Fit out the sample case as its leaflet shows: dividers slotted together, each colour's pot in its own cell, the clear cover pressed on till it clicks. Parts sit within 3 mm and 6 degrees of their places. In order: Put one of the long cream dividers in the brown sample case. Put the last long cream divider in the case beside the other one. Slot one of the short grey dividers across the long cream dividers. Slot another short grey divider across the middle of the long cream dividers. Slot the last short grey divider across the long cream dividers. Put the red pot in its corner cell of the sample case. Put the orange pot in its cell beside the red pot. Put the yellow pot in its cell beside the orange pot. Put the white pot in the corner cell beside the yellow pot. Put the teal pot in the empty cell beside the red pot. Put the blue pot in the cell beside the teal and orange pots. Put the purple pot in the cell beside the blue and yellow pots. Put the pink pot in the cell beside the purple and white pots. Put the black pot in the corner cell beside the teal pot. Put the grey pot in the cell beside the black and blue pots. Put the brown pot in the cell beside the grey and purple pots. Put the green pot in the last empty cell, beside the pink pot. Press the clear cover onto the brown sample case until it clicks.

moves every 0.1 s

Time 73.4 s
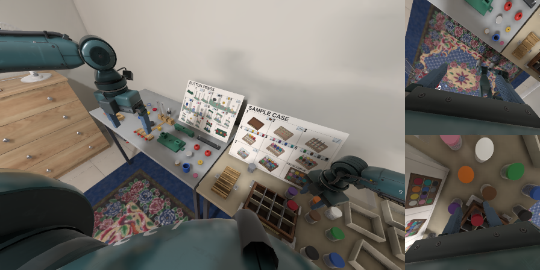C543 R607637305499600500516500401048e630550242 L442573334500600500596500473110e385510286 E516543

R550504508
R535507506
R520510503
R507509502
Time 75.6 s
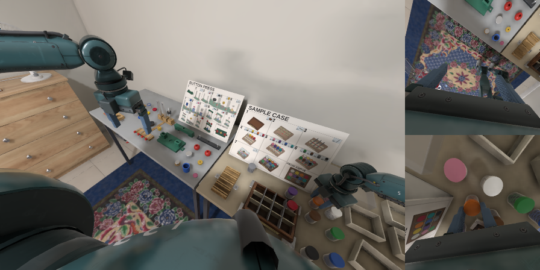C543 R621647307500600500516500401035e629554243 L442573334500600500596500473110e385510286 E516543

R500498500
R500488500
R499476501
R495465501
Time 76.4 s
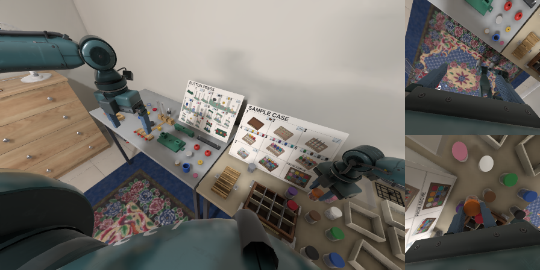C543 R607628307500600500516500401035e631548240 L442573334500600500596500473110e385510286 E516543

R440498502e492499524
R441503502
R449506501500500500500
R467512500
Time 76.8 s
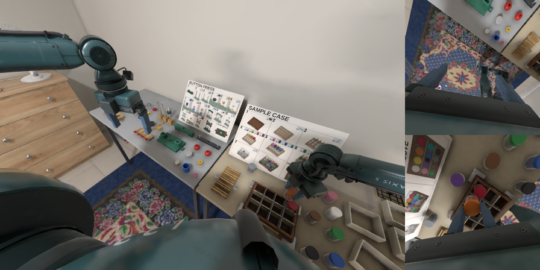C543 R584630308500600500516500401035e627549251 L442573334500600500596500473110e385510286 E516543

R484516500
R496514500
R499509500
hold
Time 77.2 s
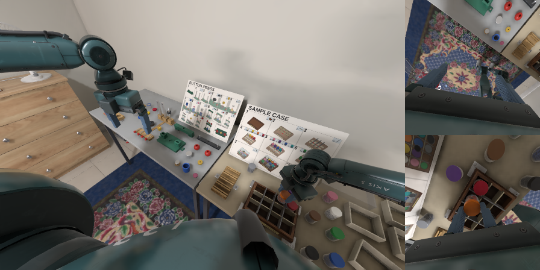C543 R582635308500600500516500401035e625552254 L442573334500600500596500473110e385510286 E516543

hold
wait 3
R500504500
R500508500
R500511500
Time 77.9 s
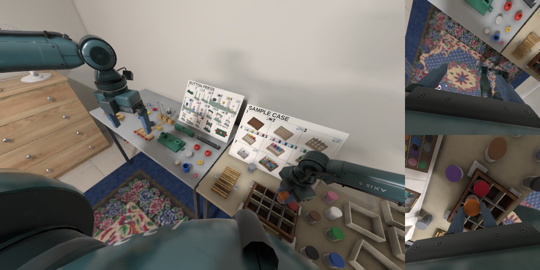C543 R582637308500600500516500401035e624553254 L442573334500600500596500473110e385510286 E516543

R500512500
R499514499
R499515500
R500512500
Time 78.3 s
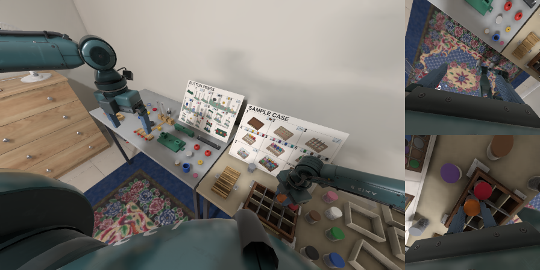C543 R582643308500600500516500401035e623555255 L442573334500600500596500473110e385510286 E516543

R500507500
R500503500
hold
hold
R500500500500500500513
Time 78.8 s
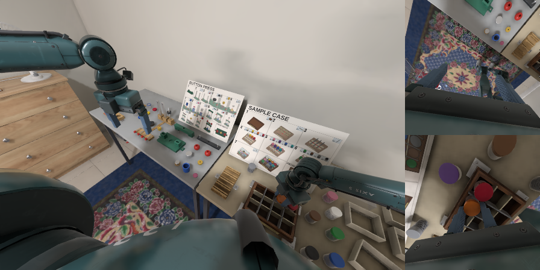C543 R582645308500600500516500401035e623556255 L442573334500600500596500473110e385510286 E516543

hold
hold
hold
R500499500
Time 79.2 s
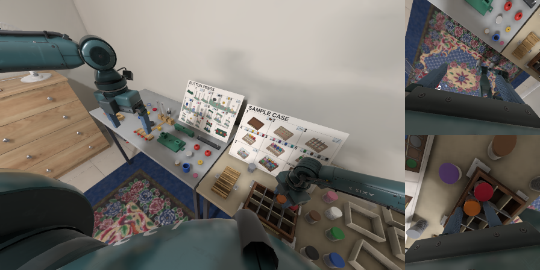C543 R582645308500600500516500401048e623556255 L442573334500600500596500473110e385510286 E516543

R500491499
R502481499
R508476494
R516477487
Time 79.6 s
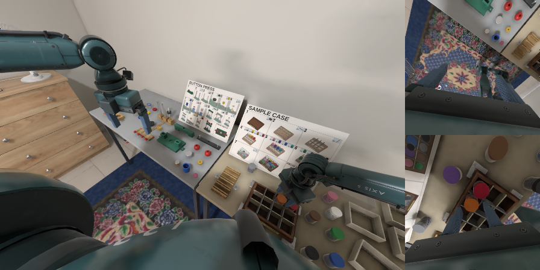C543 R583638307500600500516500401048e625553253 L442573334500600500596500473110e385510286 E516543

R529482478
R540488469500501500500
R545494464e516486450
R547497462500502500500
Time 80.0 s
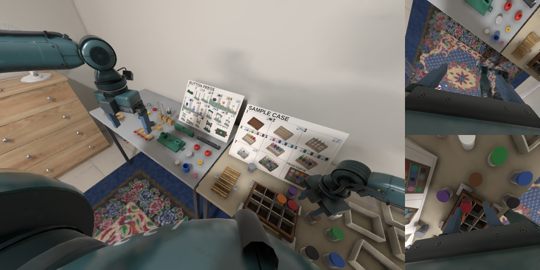C543 R599632295500600500515500401048e632547235 L442573334500600500596500473110e385510286 E516543

R547500462499502500500
R547501462
R548500463500501500500
R548500463500502500500
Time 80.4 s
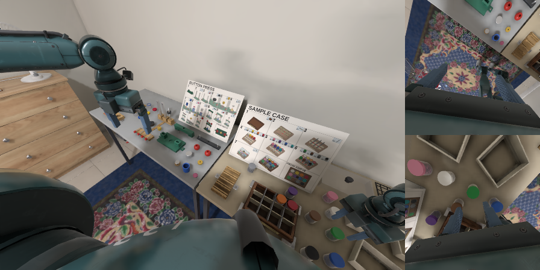C543 R619632278500600500513500401048e634544213 L442573334500600500596500473110e385510286 E516543

R548500462
R547500462500501500500
R547500463500502500500
R547500463
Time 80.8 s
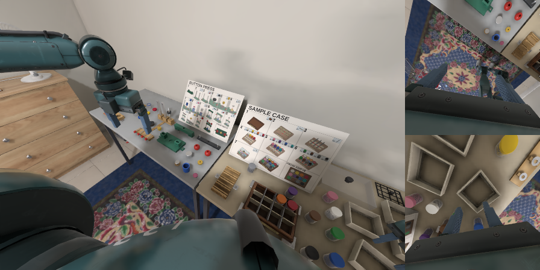C543 R640632262499600500511500401048e631541197 L442573334500600500596500473110e385510286 E516543

R548501462499502499500
R546504463
R543510466500501500500
R537515471500501500500
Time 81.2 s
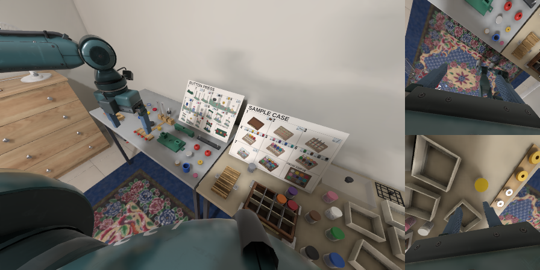C543 R657633248500600500509500400048e629539191 L442573334500600500596500473110e385510286 E516543

R523517482
R510516492
R503513497
R501508500
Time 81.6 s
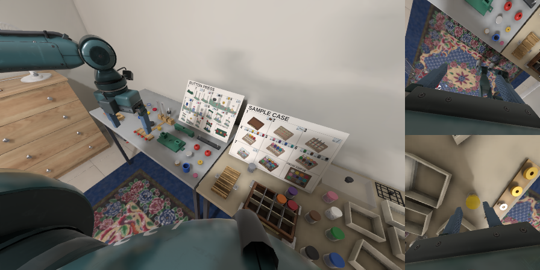C543 R666640241500600500508500400048e630540193 L442573334500600500596500473110e385510286 E516543

hold
hold
hold
hold
hold
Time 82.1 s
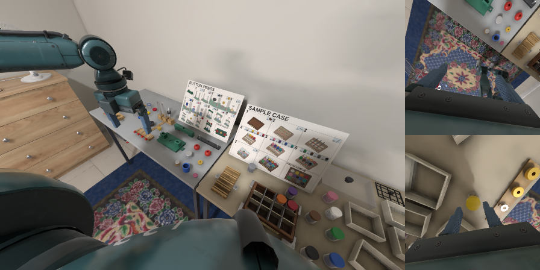C543 R666641241500600500508500400048e631540194 L442573334500600500596500473110e385510286 E516543

R500505499
R500511498
R500514498500501500500
R500512499
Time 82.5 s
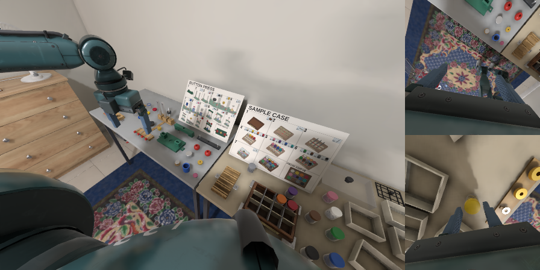C543 R666646240500600500507500400048e631541196 L442573334500600500596500473110e385510286 E516543

R500507500
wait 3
R500500500500500500460
R500500500500500500460
R500500500500500500460
hold
hold
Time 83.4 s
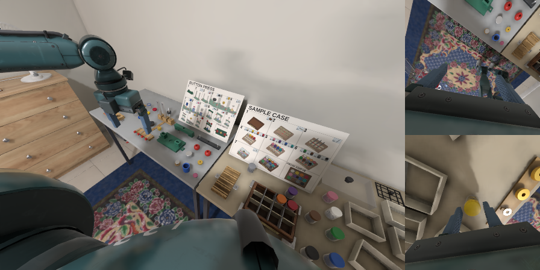C543 R666647240500600500507500400047e632542197 L442573334500600500596500473110e385510286 E516543

hold
R500500500500500500462
hold
R500494500
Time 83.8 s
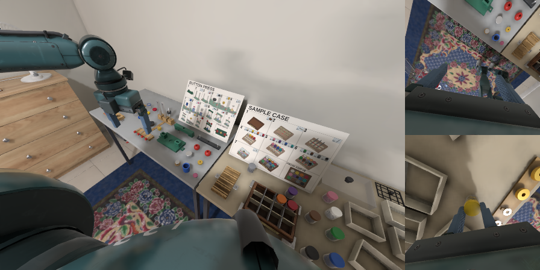C543 R666647240500600500507500400034e632542197 L442573334500600500596500473110e385510286 E516543

R500484500
R499472502
R495461505
R486459511
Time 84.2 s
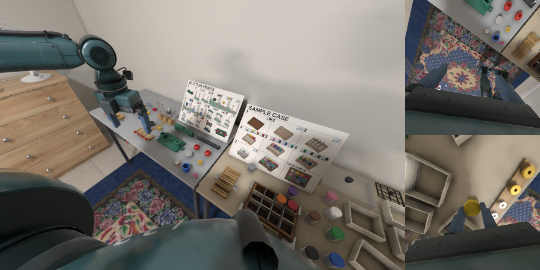C543 R665635241500600500507500400034e629539191 L442573334500600500596500473110e385510286 E516543

R476466519500499500500
R465477528
R457487534500499501500
R452495538500499501500
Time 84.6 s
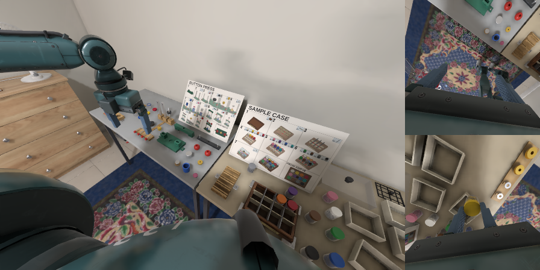C543 R651624252500600500508500400034e629537189 L442573334500600500596500473110e385510286 E516543

R451499539500499500500
R451500539500498500500
R450500539
R450500539500499501500
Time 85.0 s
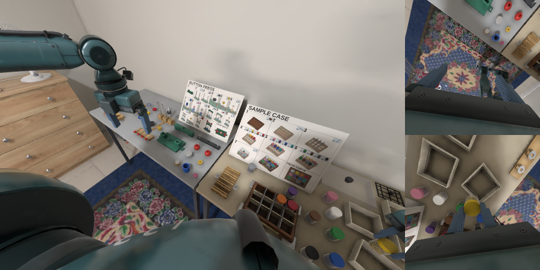C543 R630624269501600500510500401034e632541200 L442573334500600500596500473110e385510286 E516543

R451500539500499500500
R451500539500498500500e505510546
R451500539e501509551
R452499540501499500500e497509553
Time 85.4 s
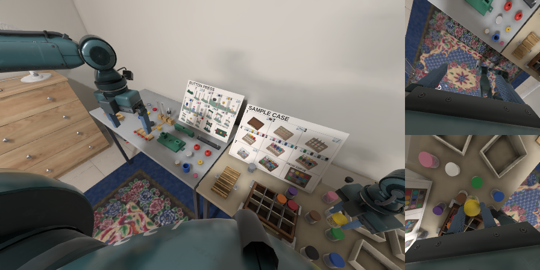C543 R608624286500600499512499401034e634546220 L442573334500600500596500473110e385510286 E516543

R450501539
R451501539500498500500
R451502539
R454505537501498501500
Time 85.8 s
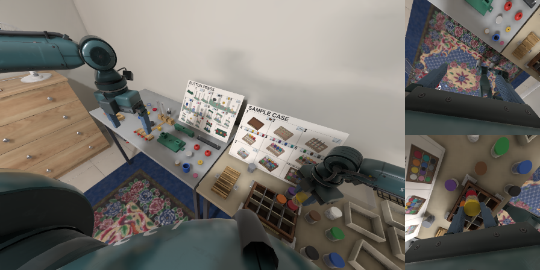C543 R587625304500600499514499401034e629551245 L442573334500600500596500473110e385510286 E516543

R459511532
R470517523
R484521512
R495519504500499500500
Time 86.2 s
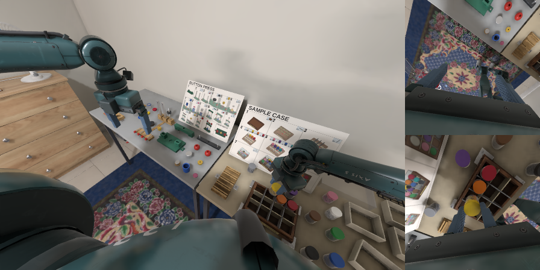C543 R574632314500600500516500401034e621557259 L442573334500600500596500473110e385510286 E516543

R500512501
R500506500e499499502
hold
hold
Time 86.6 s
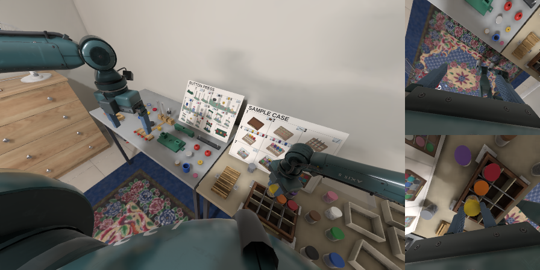C543 R573635314500600500516500401034e620558260 L442573334500600500596500473110e385510286 E516543

hold
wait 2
R500504500
R500508499
R499511499
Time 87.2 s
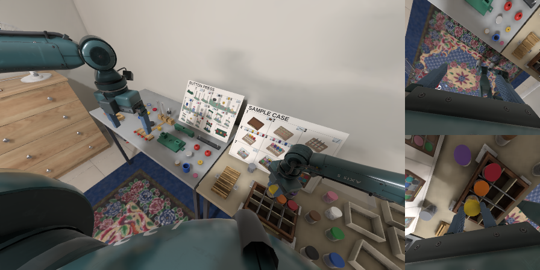C543 R573636314500600500516500401034e619559260 L442573334500600500596500473110e385510286 E516543

R499512500
R500514500
R501515500
R500512500
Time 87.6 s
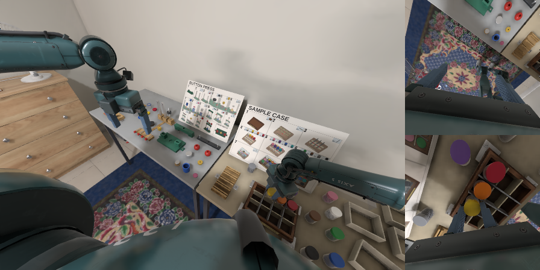C543 R574643314500600500516500401034e618561260 L442573334500600500596500473110e385510286 E516543

R499507500
R500503500
hold
hold
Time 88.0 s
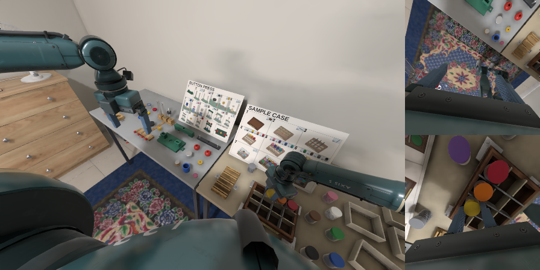C543 R573645314500600500517500401034e618562260 L442573334500600500596500473110e385510286 E516543

R500500500500501500514
hold
hold
hold
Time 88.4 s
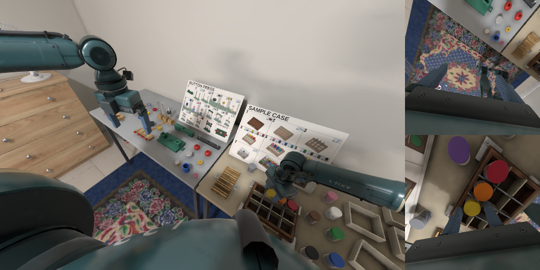C543 R573645314500600500516500401048e618562260 L442573334500600500596500473110e385510286 E516543

R500499500
R500491500
R502484500
R510484497
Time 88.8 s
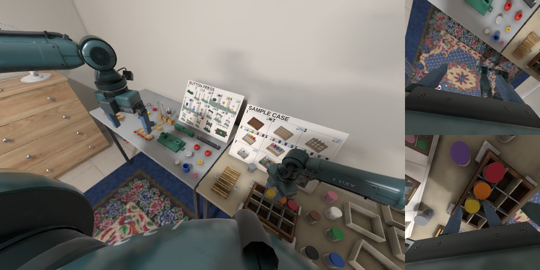C543 R574640314500600500516500401048e619561260 L442573334500600500596500473110e385510286 E516543

R521488494
R537492489
R550496485
R557499483
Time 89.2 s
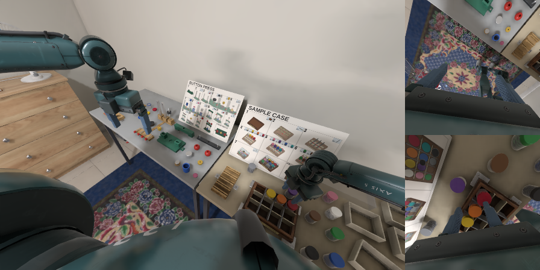C543 R588637309500600500516500401048e626557250 L442573334500600500596500473110e385510286 E516543

R559500483
R560500483
R559500483
R557502483
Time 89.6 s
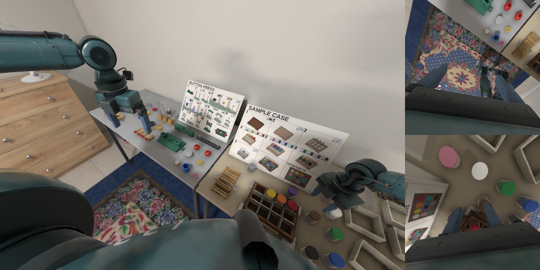C543 R617637301500600500516500401048e631553235 L442573334500600500596500473110e385510286 E516543

R552504484
R538507489
R522509494
R510509497e500499502
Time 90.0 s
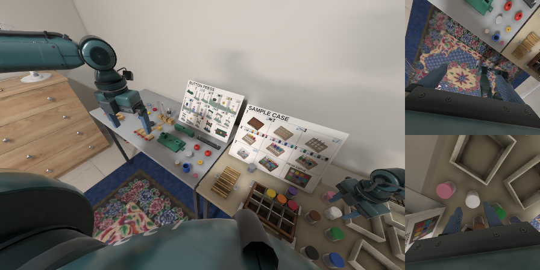C543 R632640297500600500516500401048e632553230 L442573334500600500596500473110e385510286 E516543

R503507499
hold
R499501500
hold
hold
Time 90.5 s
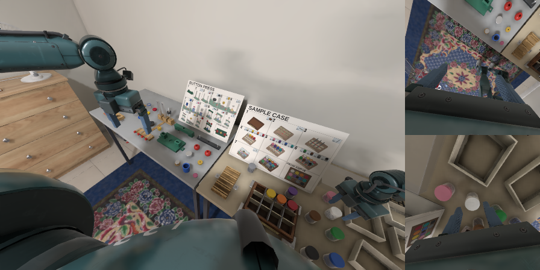C543 R632642297500600500516500401048e632552230 L442573334500600500596500473110e385510286 E516543

hold
R500505500
R500510499
R500513499
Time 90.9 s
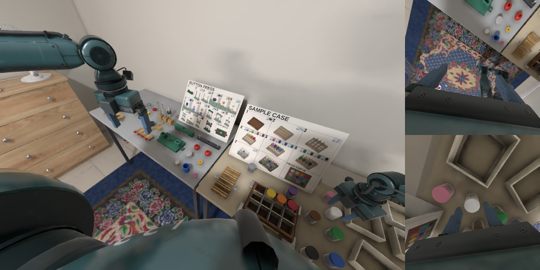C543 R632644297500600500516500401048e632553231 L442573334500600500596500473110e385510286 E516543

R500512500
R500507500
hold
R500500500
hold
R500500500500500500460
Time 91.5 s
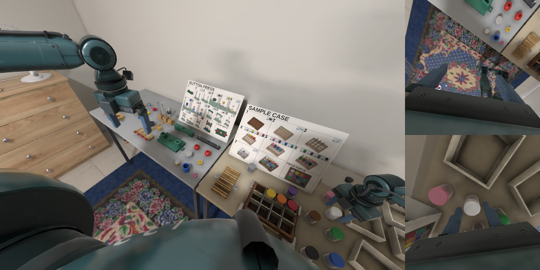C543 R632647297500600500516500401048e632554232 L442573334500600500596500473110e385510286 E516543

R500500500500500500460
R500500500500500500460
R500500500500500500463
hold
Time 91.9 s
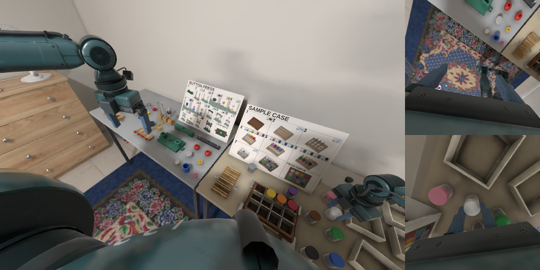C543 R632647297500600500516500401034e632554232 L442573334500600500596500473110e385510286 E516543

hold
R500498500
R500490500
R500480500
R497470501
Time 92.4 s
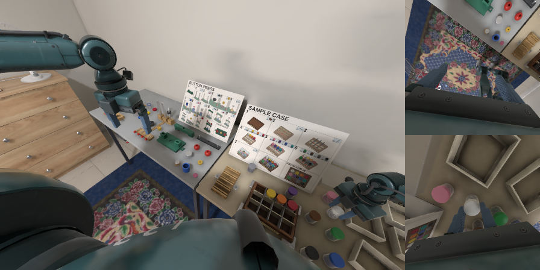C543 R632644296500600500516500401034e632553230 L442573334500600500596500473110e385510286 E516543

R492465503
R481468507
R468477512
R456487516
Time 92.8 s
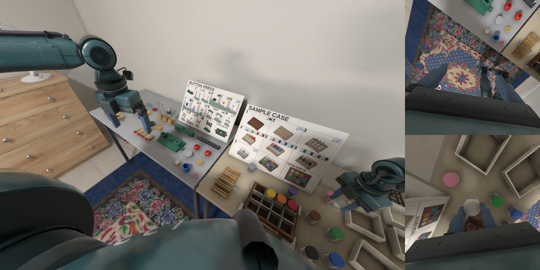C543 R626631299500600500516500401034e633549230 L442573334500600500596500473110e385510287 E516543

R448494519
R443498520e492504532
R443500520e489504536
R444500519
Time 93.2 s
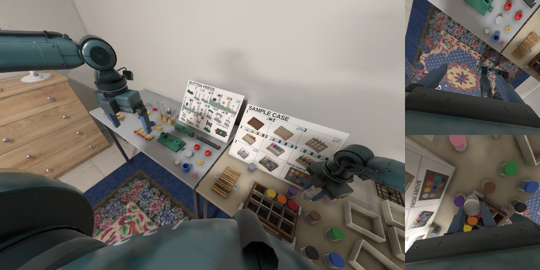C543 R603628307500600500516500401034e630551243 L442573334500600500596500473110e385510286 E516543

R443500520
R443500520
R445502519
R453505516
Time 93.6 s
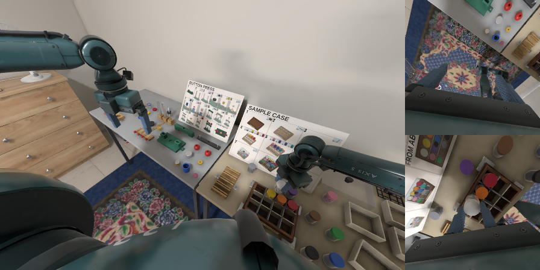C543 R576628316500600500516499401034e621555260 L442573334500600500596500473110e385510286 E516543

R462508513
R478511508
R491514503
R498511500
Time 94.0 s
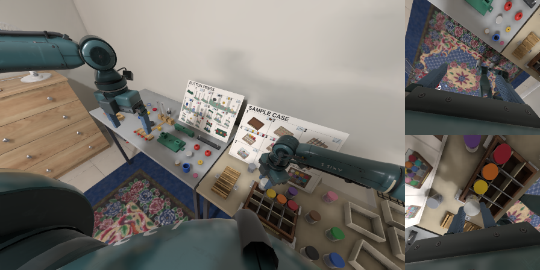C543 R565632320500600500516500401034e614559267 L442573334500600500596500473110e385510286 E516543

R500507500
hold
R500501500
hold
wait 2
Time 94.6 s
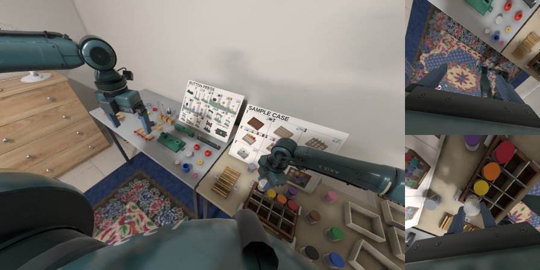C543 R565635320500600500516500401034e614560267 L442573334500600500596500473110e385510286 E516543

R499504500
R499508500
R499511500
R500512500
